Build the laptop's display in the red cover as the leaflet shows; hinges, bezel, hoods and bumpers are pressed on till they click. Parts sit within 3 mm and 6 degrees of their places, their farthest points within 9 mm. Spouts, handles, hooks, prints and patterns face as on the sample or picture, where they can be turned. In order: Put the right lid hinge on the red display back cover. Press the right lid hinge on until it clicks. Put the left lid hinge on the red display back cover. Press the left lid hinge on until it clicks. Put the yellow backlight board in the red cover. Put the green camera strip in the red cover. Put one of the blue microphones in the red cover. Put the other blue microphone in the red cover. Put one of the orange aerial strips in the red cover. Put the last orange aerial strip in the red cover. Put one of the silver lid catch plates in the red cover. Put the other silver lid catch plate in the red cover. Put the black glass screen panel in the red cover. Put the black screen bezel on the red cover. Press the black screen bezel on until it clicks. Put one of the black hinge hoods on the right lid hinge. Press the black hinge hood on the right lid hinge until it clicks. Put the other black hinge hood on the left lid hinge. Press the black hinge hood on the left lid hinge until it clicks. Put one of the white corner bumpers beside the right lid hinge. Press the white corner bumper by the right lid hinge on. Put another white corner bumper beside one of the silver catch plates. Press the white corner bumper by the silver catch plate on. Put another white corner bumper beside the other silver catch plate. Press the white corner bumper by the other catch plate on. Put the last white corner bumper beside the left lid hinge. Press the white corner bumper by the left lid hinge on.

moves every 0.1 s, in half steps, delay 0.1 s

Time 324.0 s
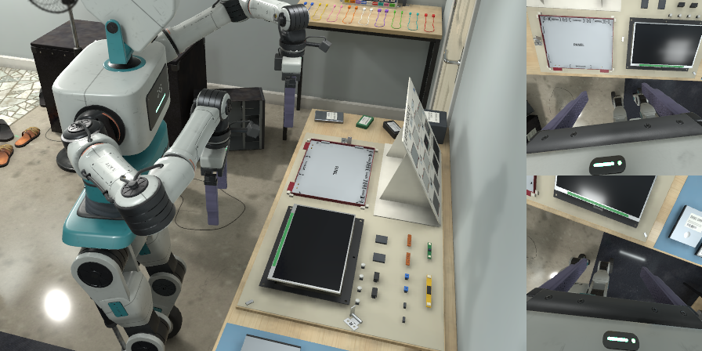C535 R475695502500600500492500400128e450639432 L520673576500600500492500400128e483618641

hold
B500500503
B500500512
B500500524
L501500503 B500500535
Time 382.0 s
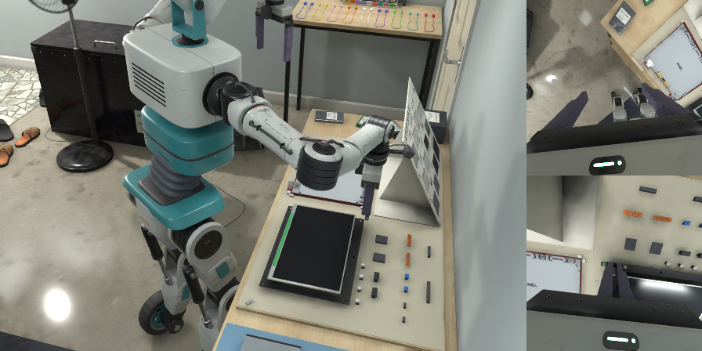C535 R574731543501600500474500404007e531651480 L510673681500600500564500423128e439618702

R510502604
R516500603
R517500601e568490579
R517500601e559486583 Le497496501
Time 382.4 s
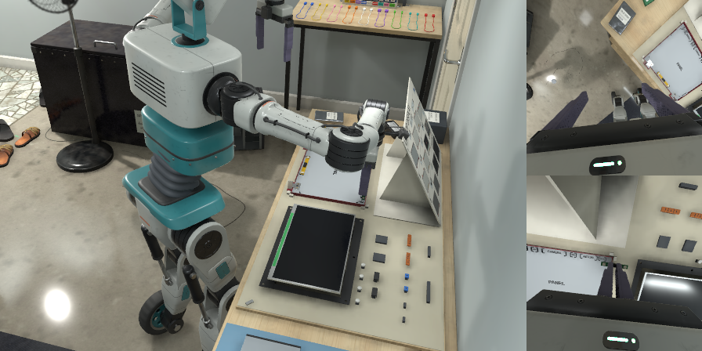C535 R576731566500600500474500404007e547650495 L511673681500600500564500423128e439618702

R517500601
R519498600
R518500602
R518504599
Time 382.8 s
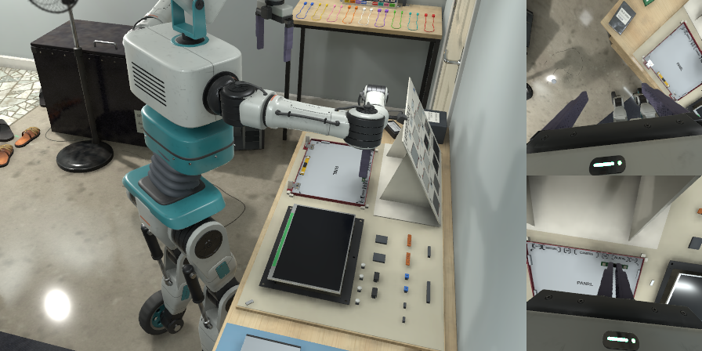C535 R580731588500600500474499404007e559648515 L511673681500600500564500424128e439618702

R519518584
R522532563
R521538532
R516534509e503506515
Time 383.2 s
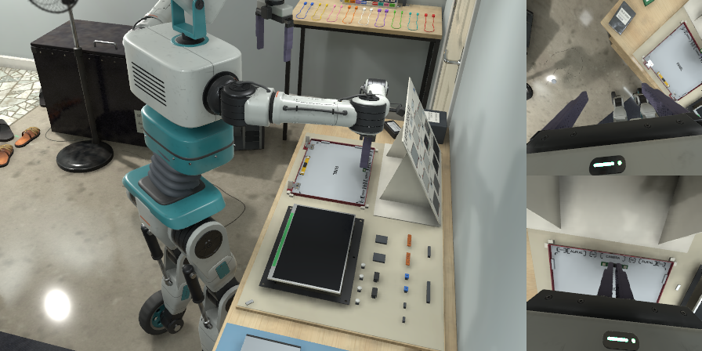C535 R584736605499600500474499403007e564650534 L511673682500600500564500423128e439618702

R510524499
R506512497
hold
R501504498
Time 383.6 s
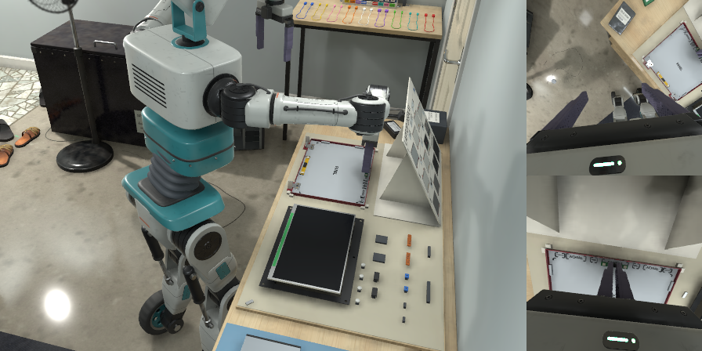C535 R586740605500600500474500403007e564652536 L511673681500600500564500423128e439619701

hold
hold
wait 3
R499506497
R499512497
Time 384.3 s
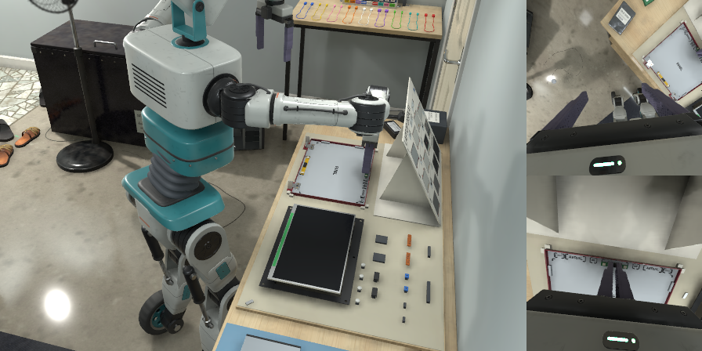C535 R586741605500600500474500403007e564652536 L511673681500600500564500423128e439619701

R501514498
R502510501
R500506500
R500506500
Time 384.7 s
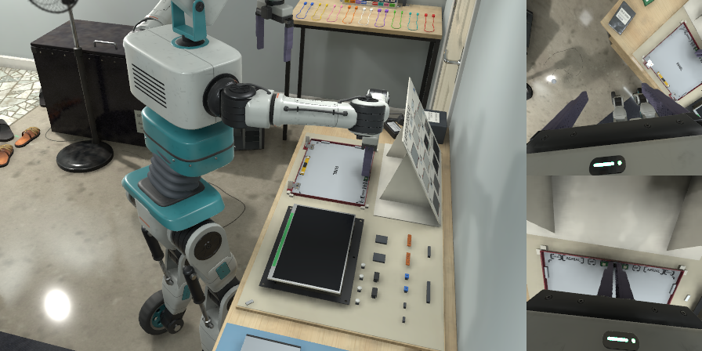C535 R586743605500600500474500403007e564653537 L511673681500600500564500423128e439619701

hold
R500502500500500500504
hold
hold
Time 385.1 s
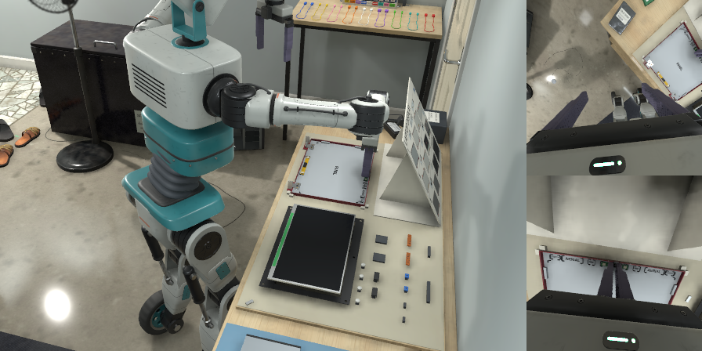C535 R586744605500600500474500403008e564653537 L511673681500600500564500423128e439619701

hold
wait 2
R500480500
R499458497
R496440479
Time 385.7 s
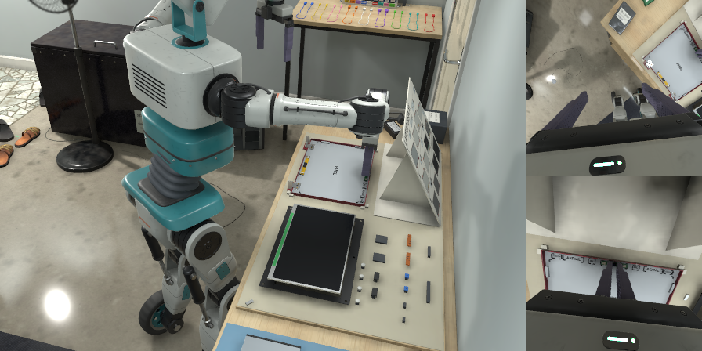C535 R586741605500600500474500403011e564653536 L511673681500600500564500423128e439619701

R490438456500500500517
R484460427
R479488403
R477500393
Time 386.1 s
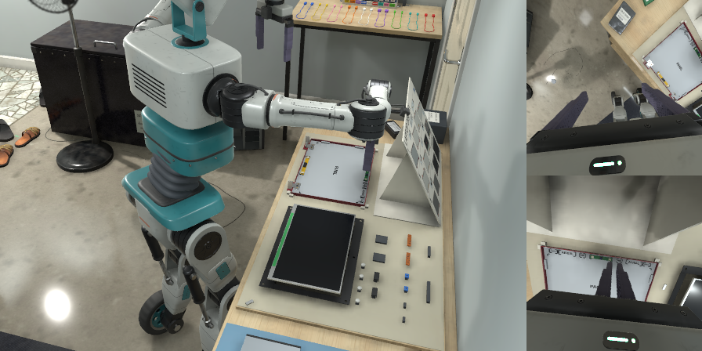C535 R584731592501600501474501404011e562648524 L511673681500600500564500423128e439619701

R476500395
R476500395e450500410
R477500393
R476502392
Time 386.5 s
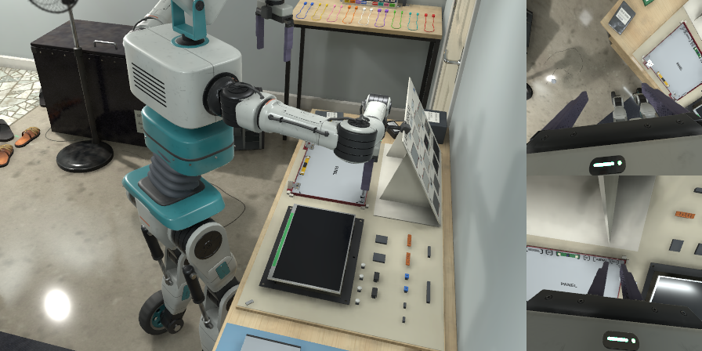C535 R579730569501600501474501403028e552649502 L511673681500600500564500423128e439618701

R476502392
R479500394
R483500394
R492500392e419514448
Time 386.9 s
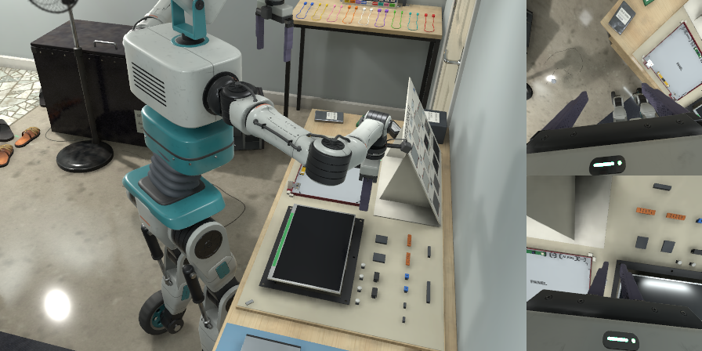C535 R574731545501600501474501403028e535651484 L511673681500600500564500424128e439618702

R502500391
R512502392
R520500394
R528500397e466508488
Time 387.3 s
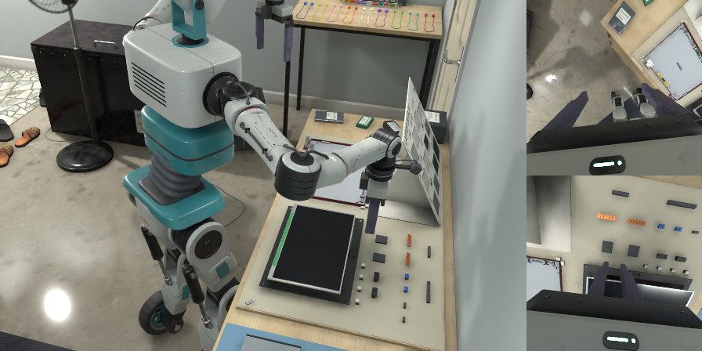C535 R575731521500600501474501403028e519653474 L511673681500600500564500423128e439618702

R534500395
R534502395
R533502397
R534506402e508506502
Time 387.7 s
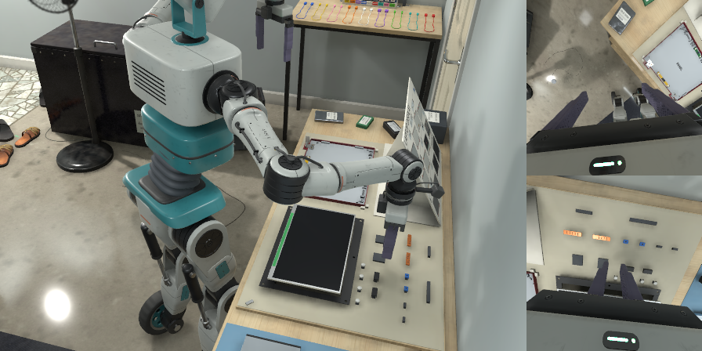C535 R583731497500600501474501404028e513653471 L511673681500600500564500423128e439617702

R534514411
R529524440
R521530471
R513524489
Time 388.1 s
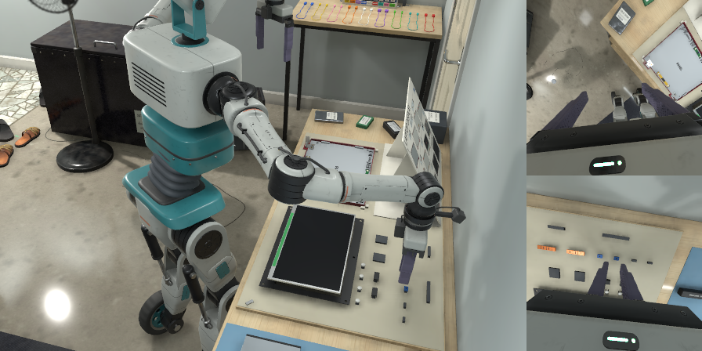C535 R589735481500600501474501404028e515654472 L511673681500600500564500423128e439618702

R505516498498502499500
R502508501
R502504501
hold
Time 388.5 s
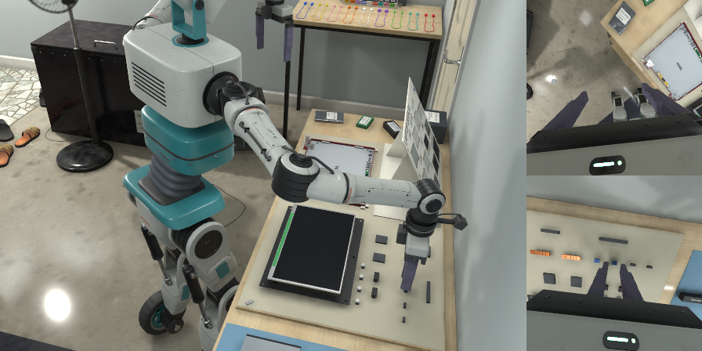C535 R591738481500600500473500404028e518654473 L511673681500600500564500423128e439618702

hold
hold
R500510500500494500500
R500520500500492500500
R500522500500494500500
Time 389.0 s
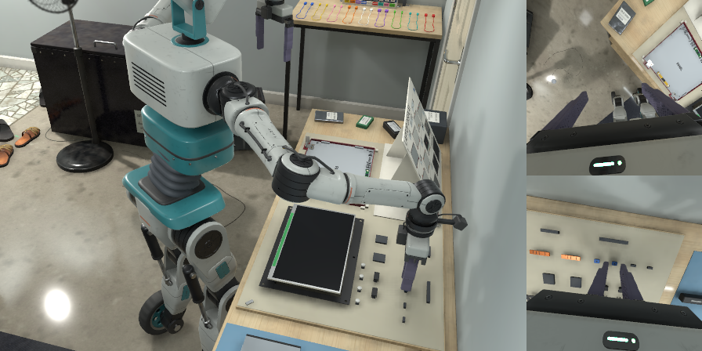C535 R591739481500600500475500403028e518654473 L511673681500600500564500423128e439618702

R500518500
R500510500
R500504500
hold
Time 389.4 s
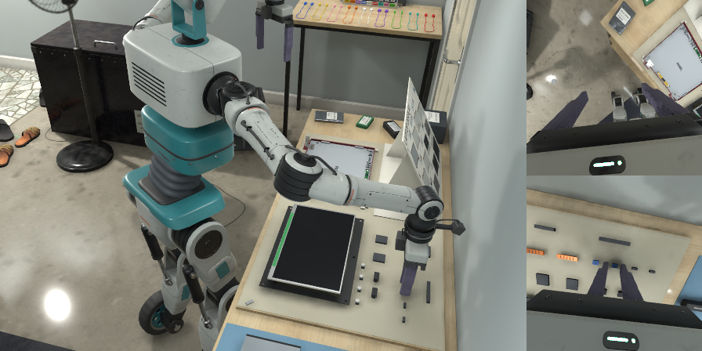C535 R591743481500600500477500403028e519654474 L511673681500600500564500423128e439618702

R500500500500500500482
hold
hold
hold
hold
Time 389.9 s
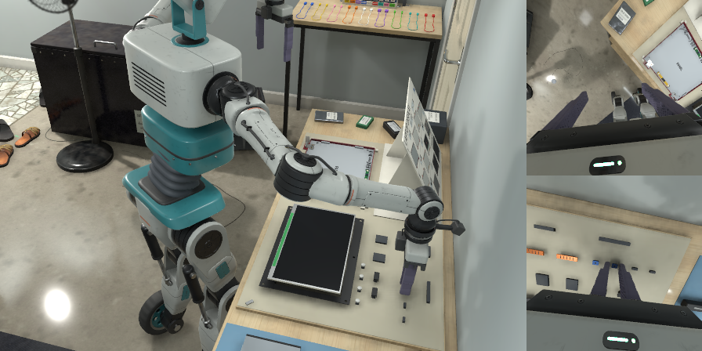C535 R591743481500600500477500403013e519654474 L511673681500600500564500423128e439618702

hold
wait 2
R500480500
R498460503e487506495
R492446523
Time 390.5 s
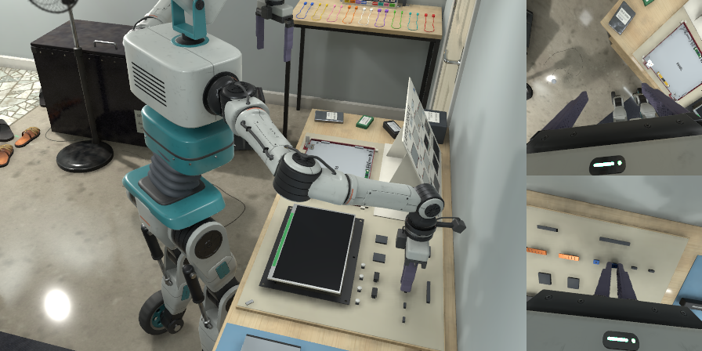C535 R591740481500600500477500403013e519653474 L511673681500600500564500423128e439618702

R488444550
R480464576
R474488595
R472500603e510500503
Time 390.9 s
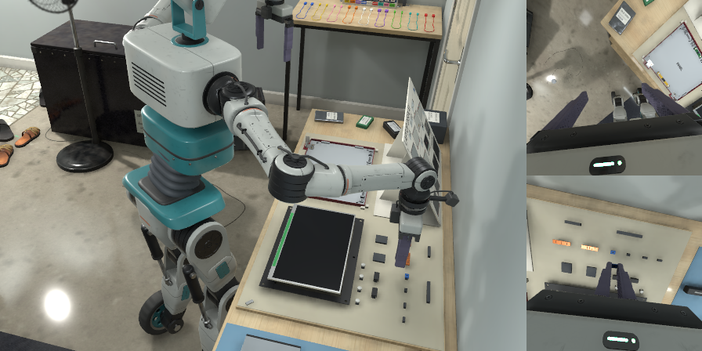C535 R587731494500600500477500403013e515653472 L511673681500600500564500424128e439618701

R472502608502502501500e518502508
R472500608e524504511
R474500607502502501500
R477500606
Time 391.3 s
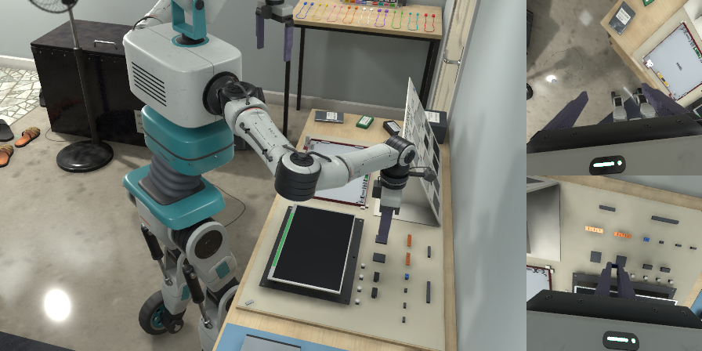C535 R581731517500600499476500403013e519653474 L511673681500600500564500423128e439618701

R481500608
R488500608
R494500609502502501500
R500500610
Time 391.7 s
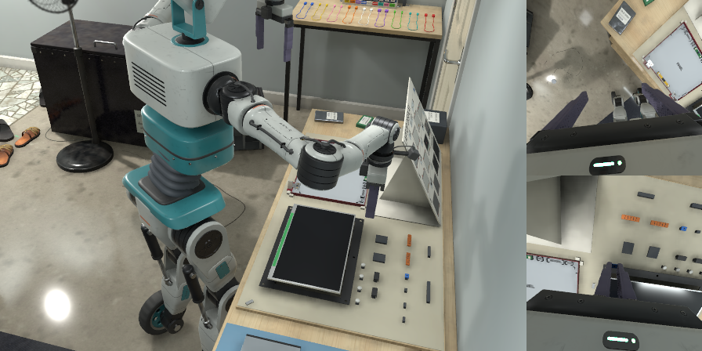C535 R577731541500600499476499403013e531651480 L511673681500600500564500424128e439618702

R506500609
R508500608501502498500
R507500610
R507500610
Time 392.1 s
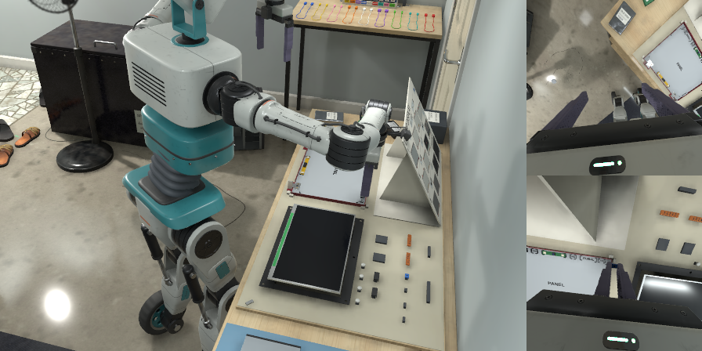C535 R578731565500600499474499403013e547649495 L511673681500600500564500423128e439618702

R509502606502502501500e553490589 Le498500499
R513512599
R518524583
R517536548
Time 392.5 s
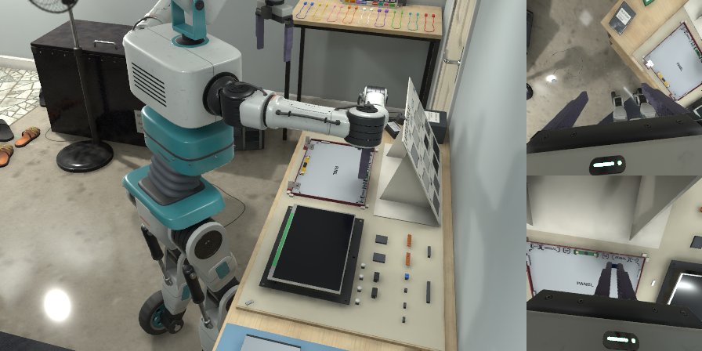C535 R580733588499600499473499404013e559648516 L511673682500600500564500424128e439618701

R514540512
R511530497
R506518497501500498500
R503508499
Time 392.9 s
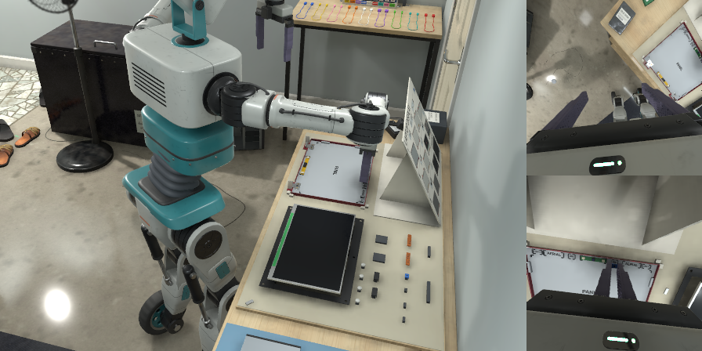C535 R582740592500600500473500404013e562651523 L511673681500600500564500423128e439618701

R501504498
hold
hold
hold
hold
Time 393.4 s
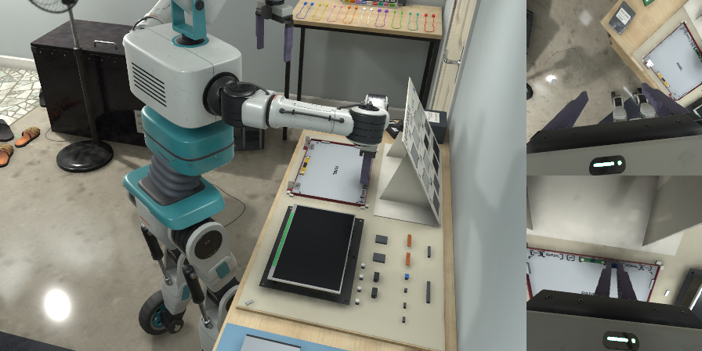C535 R583741592500600500473500404013e562651523 L511673681500600500564500424128e439618701

hold
R500508500
R500514500500502500500
R502514501
R502510501
R500506500
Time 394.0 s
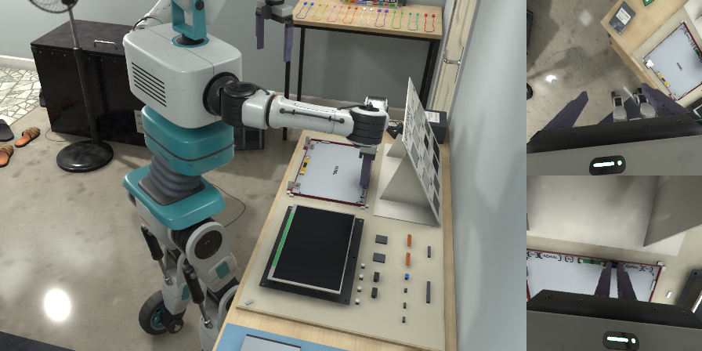C535 R583743592500600500472500404013e562652524 L511673681500600500564500424128e439618701

R500502500500500500510
R500502500500500500503
hold
hold
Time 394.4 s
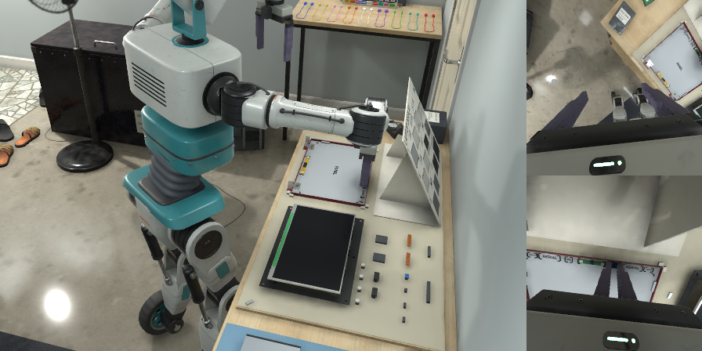C535 R583744592500600500472500404023e562652524 L511673681500600500564500423128e439618701

hold
hold
hold
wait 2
R500482500
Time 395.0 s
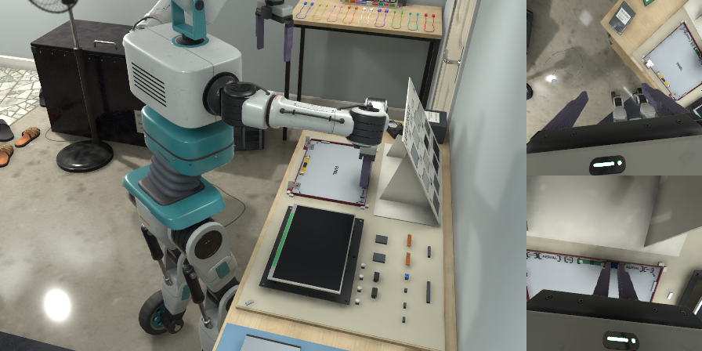C535 R583744592500600500472500404016e562652524 L511673681500600500564500423128e439618701

R500460496
R497442480
R492438457500500500512
R489460425
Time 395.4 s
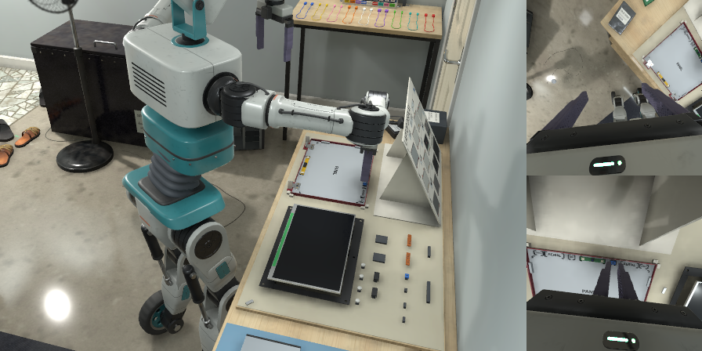C535 R583736590500600500472500404016e561650520 L511673682500600500564500423128e439618701

R487488401
R486500394
R484500393
R484500393
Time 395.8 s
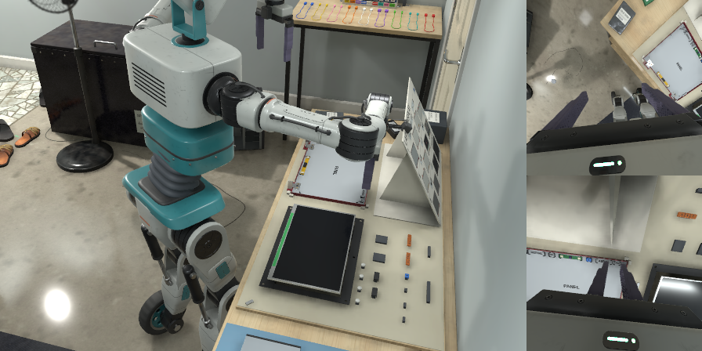C535 R580731570501600501472501404028e552649502 L511673681500600500564500423128e439618701

R486502394
R492502392
R497500391
R505500393499498502500e431512455
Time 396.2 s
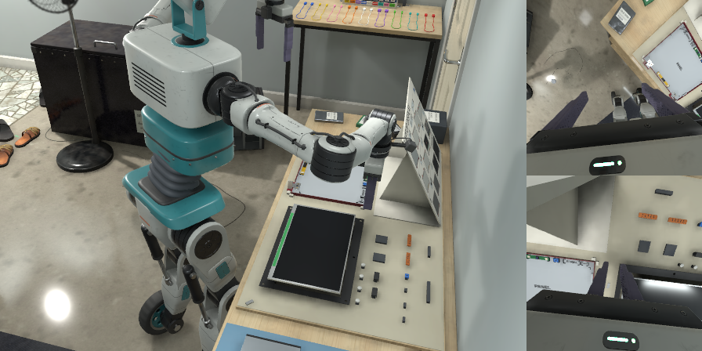C535 R578731546500600501472501404028e536651484 L511673681500600500564500424128e439618701

R514500393e442514465
R522500395e451508473
R528500397e464504482
R533500397e475504488
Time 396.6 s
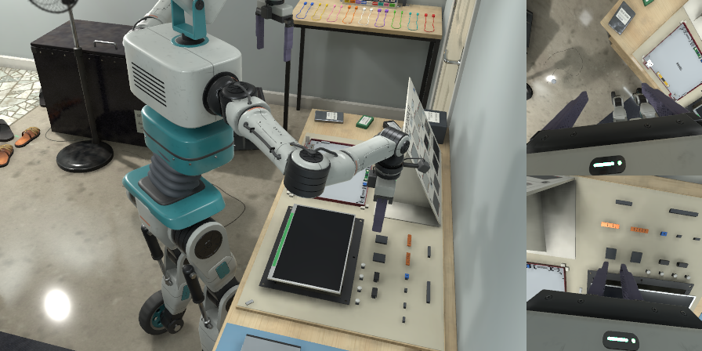C535 R581731523500600501473501404028e523653476 L511673681500600500564500423128e439618701

R536502399498500499500e483504493
R536508403
R535514412
R531524441
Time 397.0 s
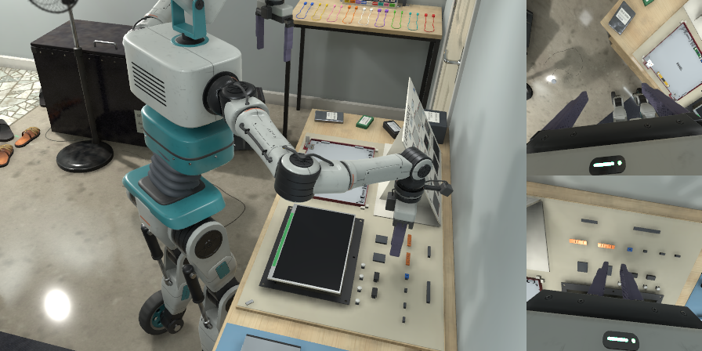C535 R588731500500600501473501404028e519654474 L511673681500600500564500423128e439618701

R523530472
R513524489
R505514498
R502508501
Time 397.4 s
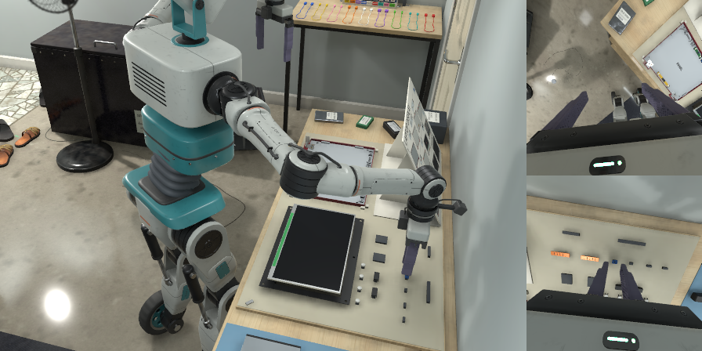C535 R593737491500600500473500404028e522653475 L511673681500600500564500424128e439618701

hold
hold
hold
R500512500
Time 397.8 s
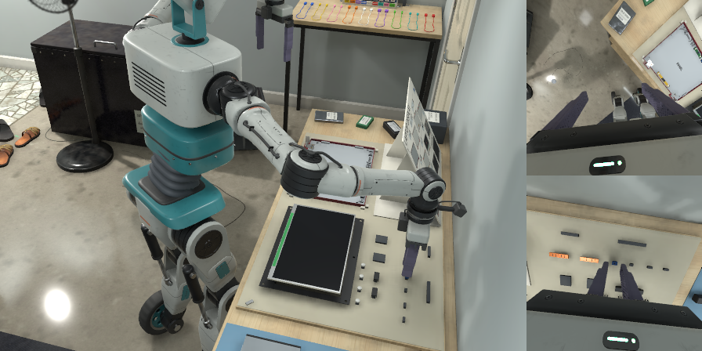C535 R594738492500600500473500404028e522653475 L511673681500600500564500424128e439618701

R498524499
R498524499500498500500
R500518500
R500512500
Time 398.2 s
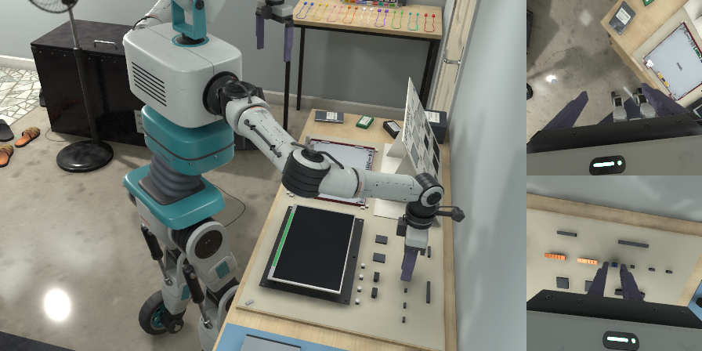C535 R593742492500600500474500403028e523653476 L511673681500600500564500423128e439618701

hold
hold
R499500502500500500482
hold
hold
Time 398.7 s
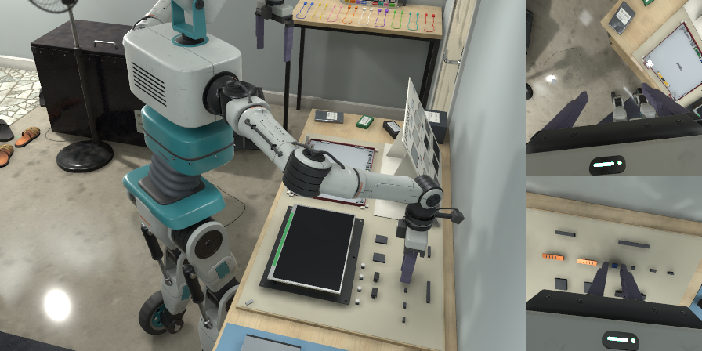C535 R593743492500600500474500403028e524653476 L511673681500600500564500423128e439618701

hold
hold
hold
R501480498500500500497e495504497
R499460502500500500497e490504494
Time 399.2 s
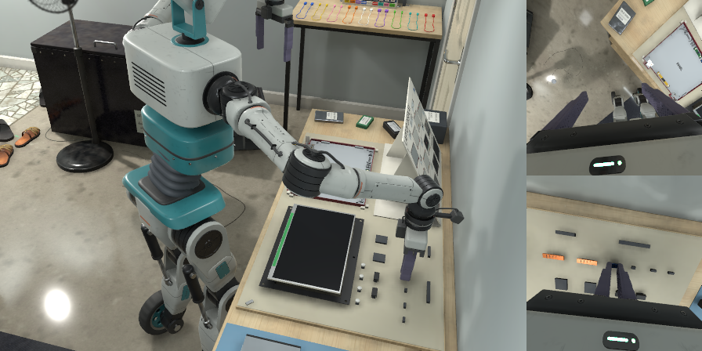C535 R593743492500600500474500403013e524653476 L511673681500600500564500423128e439618701

R491446520500500500497e482506492
R483442543500500500497
R474462568500500500506
R465490588
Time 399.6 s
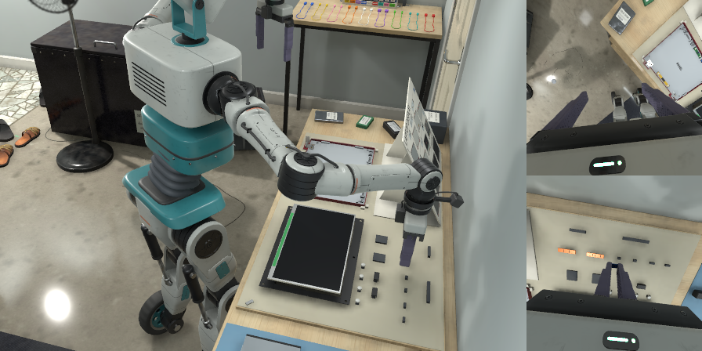C535 R592732496501600500474500403013e520654474 L511673681500600500564500423128e439617701

R461500598
R462502600e515500506
R465500600e524504514
R469500600e534498517
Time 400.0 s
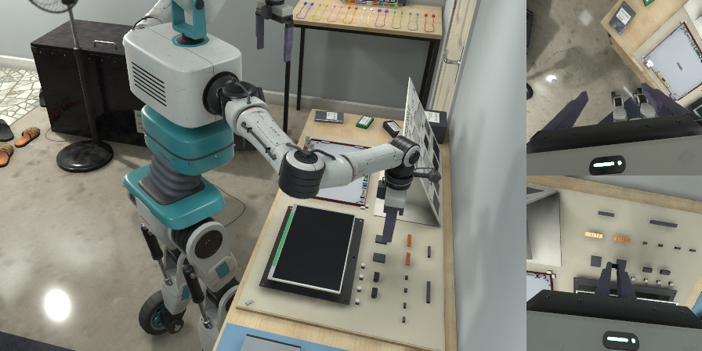C535 R583731517501600500474500403013e522653475 L511673681500600500564500424128e439618701

R477500602e549490527
R484502603e559494538
R496500605
R503500605
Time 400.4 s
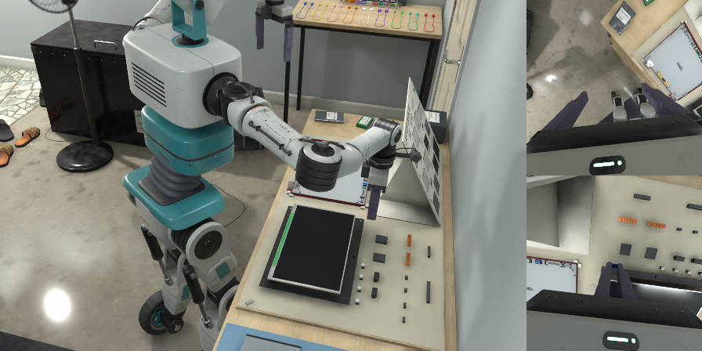C535 R578731539500600499474500403013e532652481 L511673681500600500564500424128e439618701

R510500604
R515500605
R515500605e563488579
R513500604e555486586
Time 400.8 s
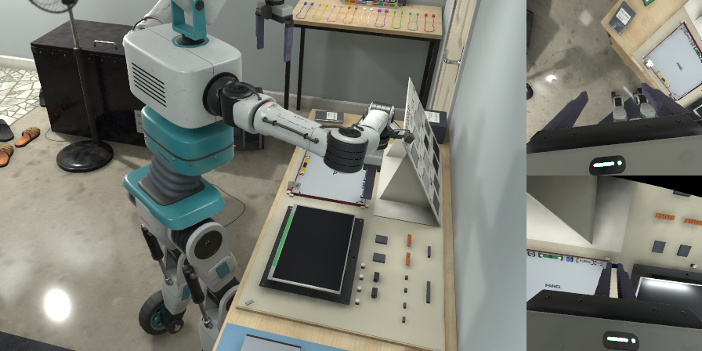C535 R579731563500600500474500403013e548650496 L511673681500600500564500423128e439618701

R513500604
R515498605
R515500605
R514500602
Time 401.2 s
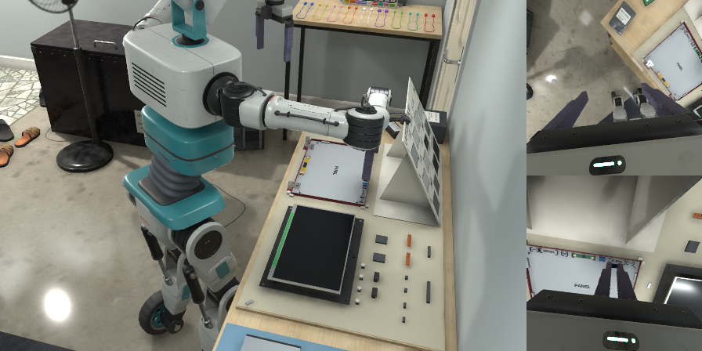C535 R582731586500600500474500403013e559648516 L511673681500600500564500424128e439618701

R516498603
R517502601
R519520589
R521534569
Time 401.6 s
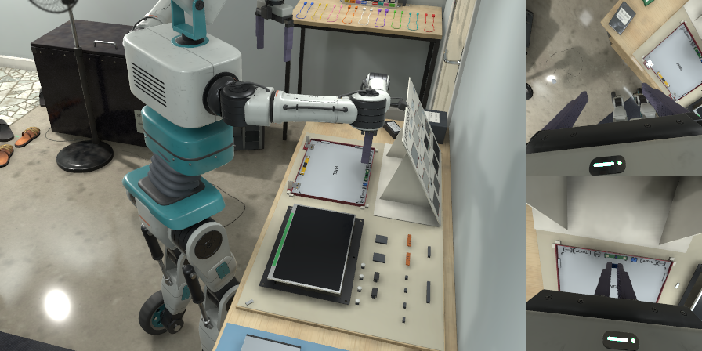C535 R585731609499600500474499403013e564648539 L511673681500600500564500423128e439618701

R519540536
R517536507
R511526497
R506514497
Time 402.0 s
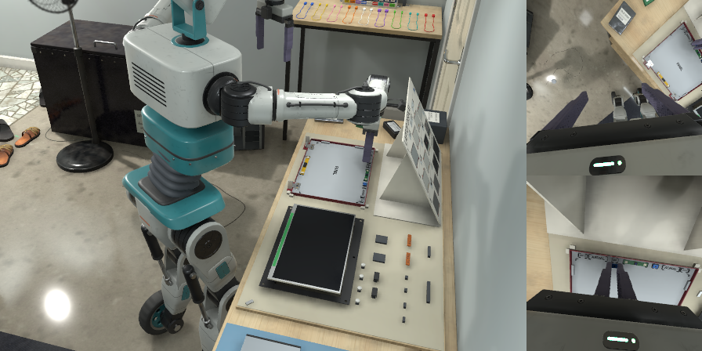C535 R589739618500600500474500403013e564653550 L511673682500600500564500423128e439618701

R504506497
R501504498
R500502500
hold
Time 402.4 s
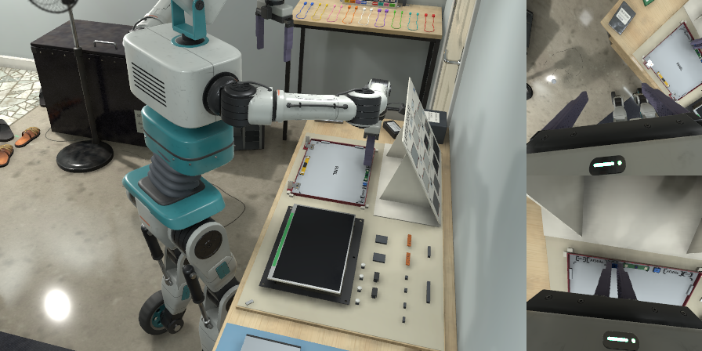C535 R590741618500600500474500403013e564654550 L511673681500600500564500423128e439618701

hold
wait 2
R500506500
R500512500500502500500
R500512500
